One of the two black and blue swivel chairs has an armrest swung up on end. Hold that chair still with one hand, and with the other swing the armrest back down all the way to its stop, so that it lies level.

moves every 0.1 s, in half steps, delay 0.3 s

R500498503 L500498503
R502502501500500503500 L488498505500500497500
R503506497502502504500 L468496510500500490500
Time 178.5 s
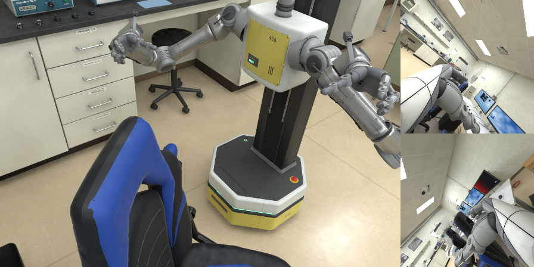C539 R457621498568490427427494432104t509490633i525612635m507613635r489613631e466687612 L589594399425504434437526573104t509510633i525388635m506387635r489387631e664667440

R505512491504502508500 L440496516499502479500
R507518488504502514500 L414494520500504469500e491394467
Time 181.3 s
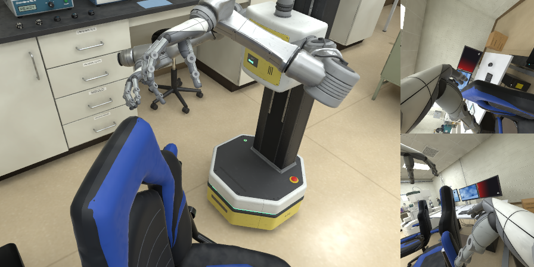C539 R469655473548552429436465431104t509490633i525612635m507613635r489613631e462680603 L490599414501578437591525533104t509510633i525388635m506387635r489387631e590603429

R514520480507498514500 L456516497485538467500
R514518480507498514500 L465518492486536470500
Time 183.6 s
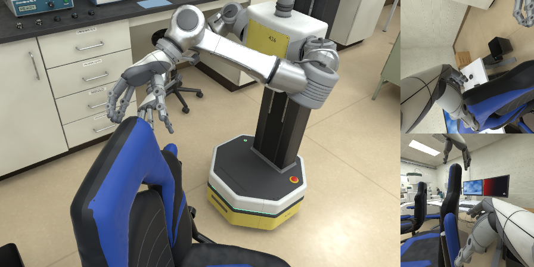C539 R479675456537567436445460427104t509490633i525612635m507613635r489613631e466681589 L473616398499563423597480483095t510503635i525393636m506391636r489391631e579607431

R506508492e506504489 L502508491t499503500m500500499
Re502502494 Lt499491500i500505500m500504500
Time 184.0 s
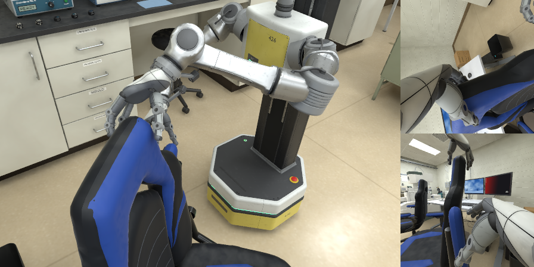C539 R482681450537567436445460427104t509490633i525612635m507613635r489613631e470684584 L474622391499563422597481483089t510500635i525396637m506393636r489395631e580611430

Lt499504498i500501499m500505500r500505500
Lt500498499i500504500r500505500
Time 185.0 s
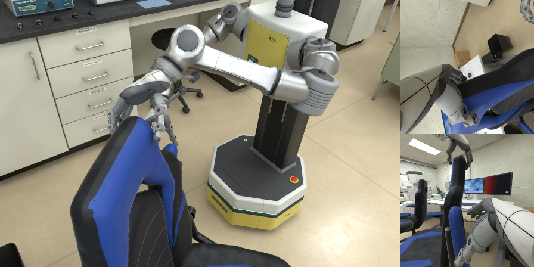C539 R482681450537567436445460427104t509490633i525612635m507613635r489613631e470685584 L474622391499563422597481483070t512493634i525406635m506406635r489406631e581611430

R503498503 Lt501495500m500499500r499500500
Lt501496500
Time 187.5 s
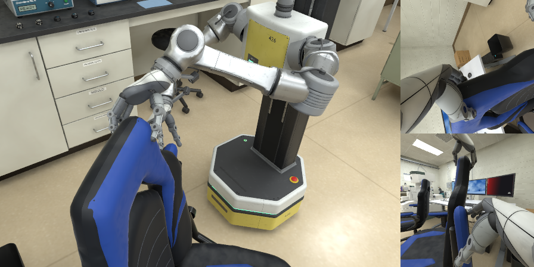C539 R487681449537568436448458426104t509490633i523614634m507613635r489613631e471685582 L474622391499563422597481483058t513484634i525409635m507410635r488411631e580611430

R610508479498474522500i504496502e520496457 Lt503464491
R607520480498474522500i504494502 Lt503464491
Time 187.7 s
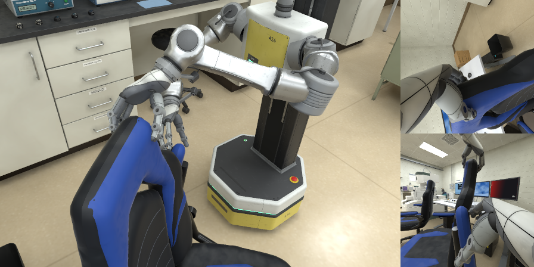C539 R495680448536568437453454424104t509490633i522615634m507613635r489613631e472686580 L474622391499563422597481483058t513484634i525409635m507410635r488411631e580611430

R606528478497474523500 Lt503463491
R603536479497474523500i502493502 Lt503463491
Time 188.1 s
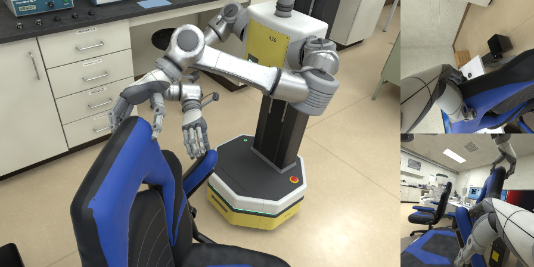C539 R517681444535572440474446420104t509490633i525616634m507613635r489613631e477685572 L474622391499563422597481483058t513484634i525409635m507410635r489411631e580611430

R586560483498476522500i501497501e498444449 Lt503463491
R580568485498476522500e508454450 Lt503463491
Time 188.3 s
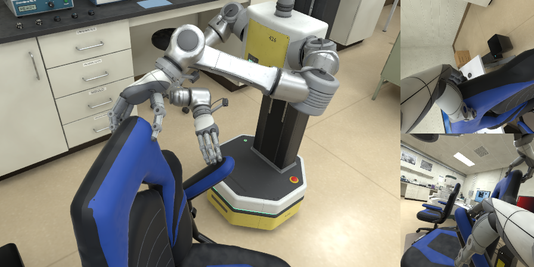C539 R528685441534574442486443419104t509490633i525613635m507613635r489613631e479685567 L474622391499563422597481483058t513484634i525409635m507410635r489411631e580611430

R577574485496476520500i500499500e515452445 Lt503463491
R568578486496478520500e520456444 Lt503463491
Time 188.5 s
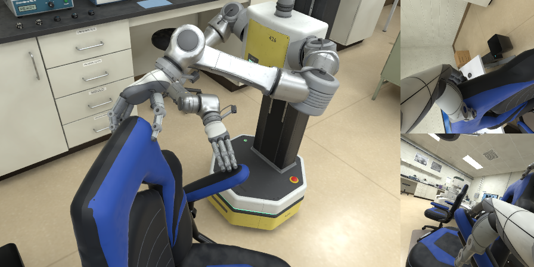C539 R538691439533576444497441419104t509490633i526610635m507613635r489613631e479681562 L474622391499563422597481483058t513484634i525409635m507410635r489411631e580611430

R556576489498480519500 Lt503463491
R543570492499482517500i500502500 Lt503463491
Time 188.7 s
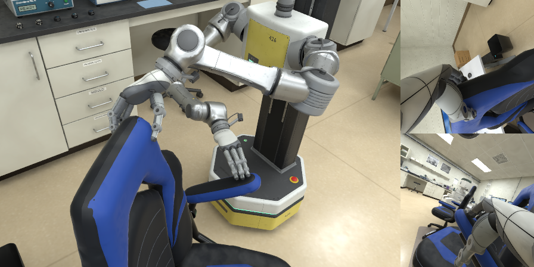C539 R546698437532578446508441420104t509490633i526610636m507613635r489613631e481677557 L474622391499563422597481483058t513484634i525409635m507410635r489411631e580611430

R531558494499486514500i500503499 Lt503464491
R521544497500490510500i500503499 Lt503464491
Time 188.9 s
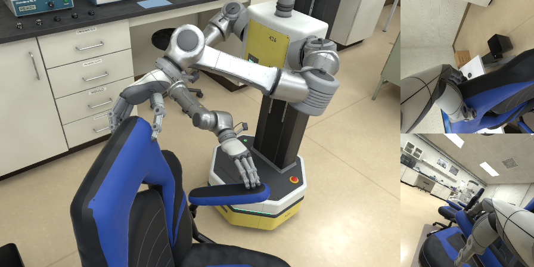C539 R554706435531579446519440422104t509490633i525609636m507613635r489613631e483673552 L474622391499563422597481483058t513484634i525409635m507410635r489411631e580611430

R514532499499492507500 Lt503463491
R508518499 Lt503463491
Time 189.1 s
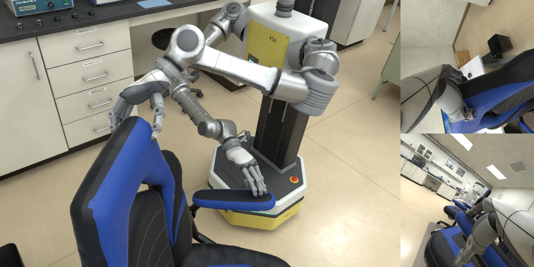C539 R558714434529580448527441424104t509490633i525609636m507613635r489613631e486671547 L474622391499563422597481483058t513484634i525409635m507410635r489411631e580611430

R504506501500498503500 Lt503463491
Lt503464491
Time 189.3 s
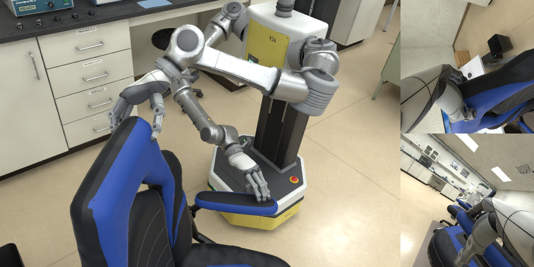C539 R561719434528581448533441426104t509490633i525612635m507613635r489613631e488670545 L474622391499563422597481483058t513484634i525409635m507410635r489411631e580611430

Lt503464491
Lt503463491
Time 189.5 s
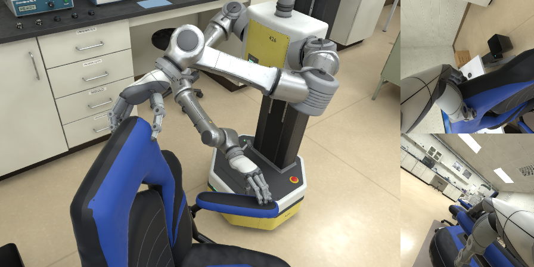C539 R561721433528581448535442427104t509490633i525613635m506613635r489613631e489669543 L474622391499563422597481483058t513484634i525409635m507410635r489411631e580611430

R503500503 Lt503463491
R506504502 Lt503463491
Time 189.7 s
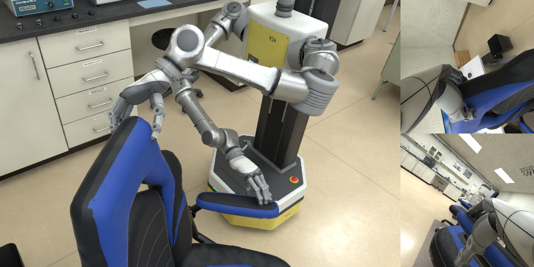C539 R562722433527581449536442427104t509490633i525613635m506613635r489613631e489668543 L474622391499563422597481483058t513484634i525409635m507410635r489411631e580611430

R506508502502498501500 Lt503464491
R504508501 Lt503464491
R504508501500498503500i500499500 Lt503463491
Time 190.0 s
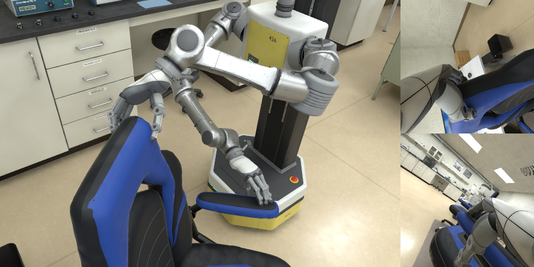C539 R562722433527581449536442427104t509490633i525613635m506613635r489613631e490668543 L474622391499563422597481483058t513484634i525409635m507410635r489411631e580611430

R506508502500498503500 Lt503464491
R506510502500498503500i499499500 Lt503463491
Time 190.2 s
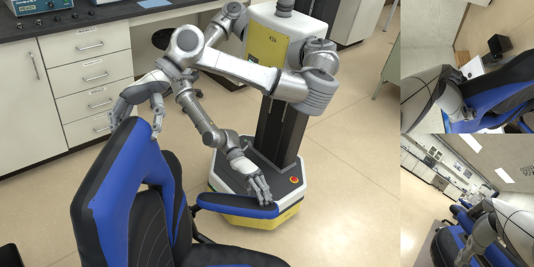C539 R562723433527582449536442427104t509490633i525613635m506613635r489613631e490668542 L474622391499563422597481483058t513484634i525409635m507410635r489411631e580611430

R506510502m500499500 Lt503463491
R506510502 Lt503464491
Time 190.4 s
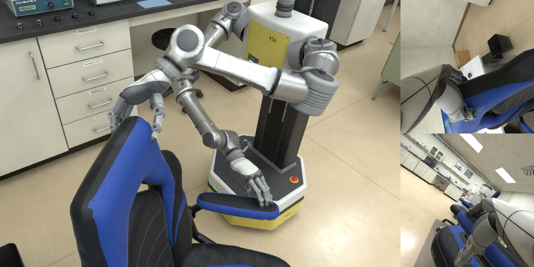C539 R563724433527582449537443427104t509490633i525613635m506613635r489613631e491668542 L474622391499563422597481483058t513484634i525409635m507410635r489411631e580611430

R504508501 Lt503464491
R506508502 Lt503464491
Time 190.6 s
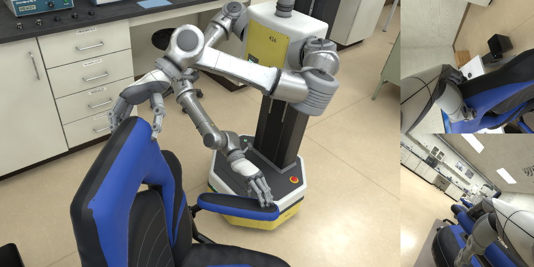C539 R563725433527582450538443427104t509490633i525613634m506613635r489613631e491667541 L474622391499563422597481483058t513484634i525409635m507410635r489411631e580611430

R506510502 Lt503463491
R506512502i501498501m501498501 Lt503463491
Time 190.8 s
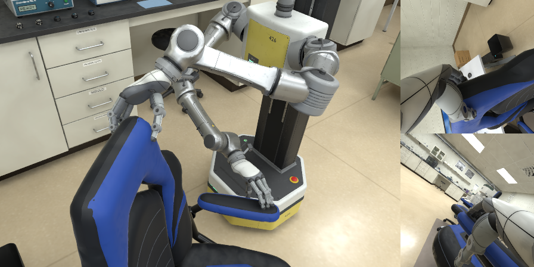C539 R564726433527582450538443427104t509490633i524613634m506613635r489613631e492668541 L474622391499563422597481483058t513484634i525409635m507410635r489411631e580611430

R507514501i501496501 Lt503463491
R500498503500500500500i501493502 Lt503463490m499509498
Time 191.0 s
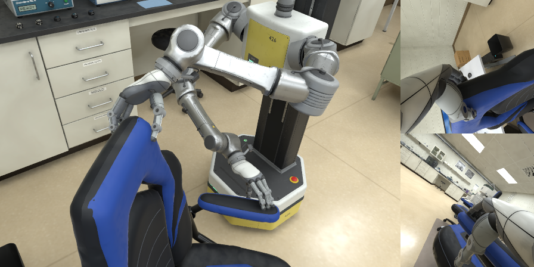C539 R564727433527582449538443427104t509490633i524613634m506614635r489613631e492669541 L474622391499563422597481483058t513484634i525409635m507410635r489411631e580611430

Ri501491503m501495502 Lt503463491
Ri500491503m501494502 Lt503463491r500505500
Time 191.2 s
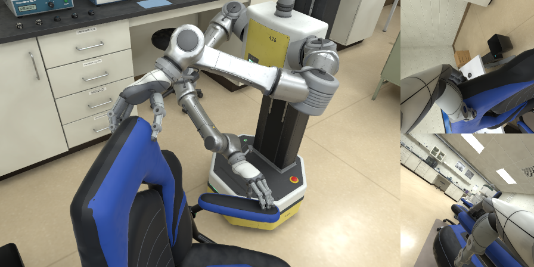C539 R564727433527582449538442428104t509490633i524615634m506615634r489613631e493670541 L474622391499563422597481483058t513484634i525409635m507410635r489411631e580611430

Ri500491502m501495501 Lt503463490
Ri500491502 Lt503463490
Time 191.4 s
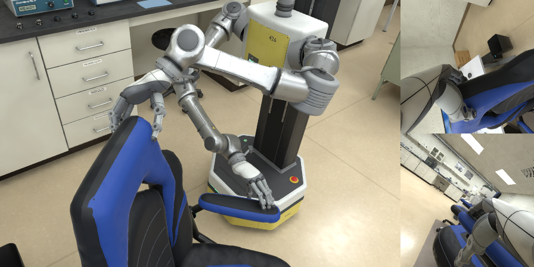C539 R564727433527581448537441428104t509490633i525614634m506615635r489614631e493671542 L474622392498563422597481483058t513484634i525409635m507410635r489411631e580611430

Ri500491502 Lt502463490
R502502504503498503500i500490502 Lt502469493i499517498m500508499
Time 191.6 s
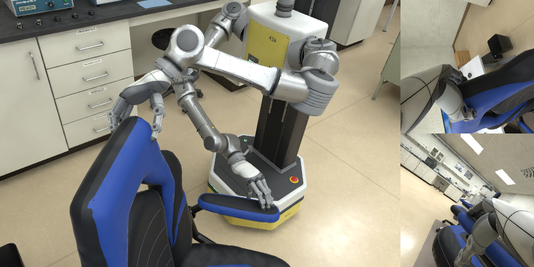C539 R564727433528581448537441428104t509490633i525612635m507614636r489613631e493671542 L473622391499563422597481483058t513484634i525409635m506410635r489411631e580611430

R499492507i500489503 Lt500487499i500507500m500503500r500502500
R494478513i500488503m500497500 Lt500501500i500499500m499500500r500499500
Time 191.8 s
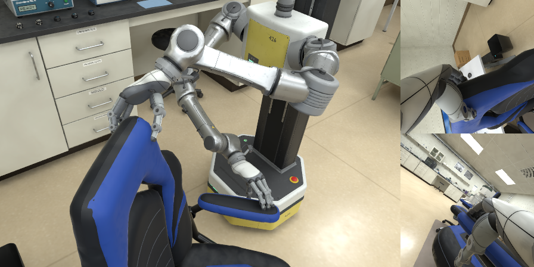C539 R564726433528581448537441428104t509490633i525611635m507613636r489613631e493671542 L474622391499563422597481483058t513484634i525409635m506410635r489411631e580611430

R489458522 Lm500499500
R484440529502500501500m499502499 L503498503i500499500r500499500
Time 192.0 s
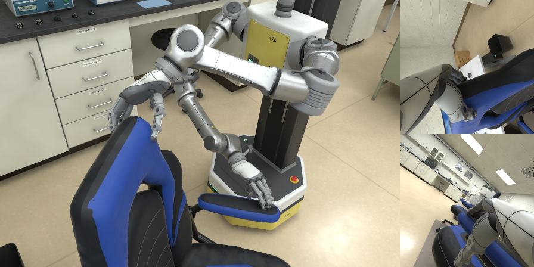C539 R564726433528581448538441428104t509490633i525610635m507612636r489613631e493670541 L474622391499563422597481483058t513484634i525409635m506410635r489411631e580611430

R485432534i500508498m499503499 L503498503t500499500i500499500m500499500r500498500
R487432538i500512497 L502498504t500501500i500498500m500498500r500497500
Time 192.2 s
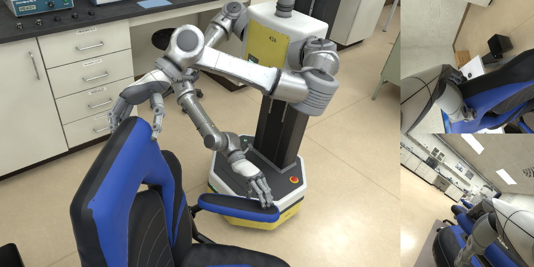C539 R564725434527582449538442428101t509490633i525604637m507610636r489613631e491669542 L473622391499563422597481483060t513485634i525408635m506409635r489410631e580611430

R488434542i500511497 L501490514t499506500i500494500m500494500r500493500
R489436545i500506498 L502480525t498511500i500491500m500491500r500489500
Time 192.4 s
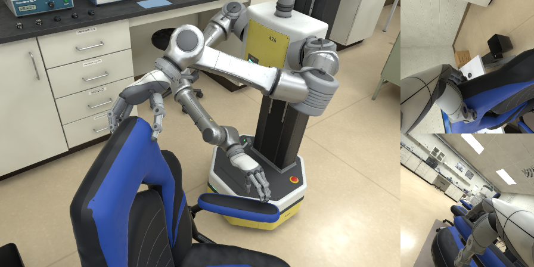C539 R562719436527582449538443428098t509490633i525599638m507610636r489613631e487667544 L473622391499563422597481483062t513486634i525407635m506408635r489410631e580611430

R491436549 L503464544t498512500i500490500m500490500r500490500
R491438549i500501500 L504454558t498510500i500491500m500490500r500491500
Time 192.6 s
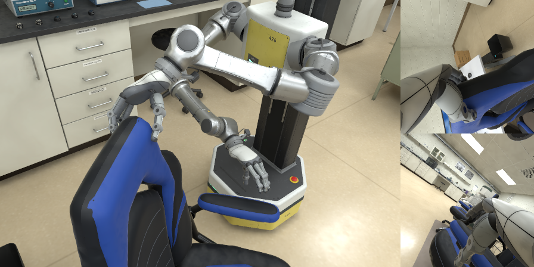C539 R560712440526582449538443427103t509490633i525606636m506612635r489613631e482665548 L474622391499563422597481483064t512487634i525406635m506407635r489409631e580611430

R491440549 L510446573t499509500i500492500m500490500r500491500
R492440548 L518444582t499509499i500495500m500492500r500491500
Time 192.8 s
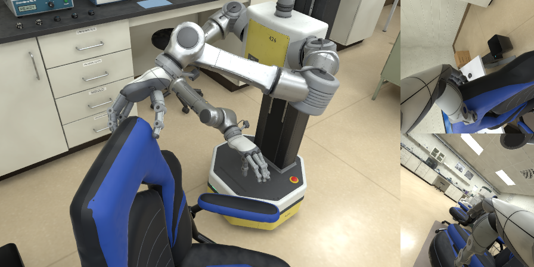C539 R558705445526582449538443427104t509490633i525611635m506612635r489613631e478663551 L474620393499563422597481483074t512492634i525401636m506402635r488402631e580610430

R494450539 L528446585t499508499i500497499
R496466527 L534450585r500497500
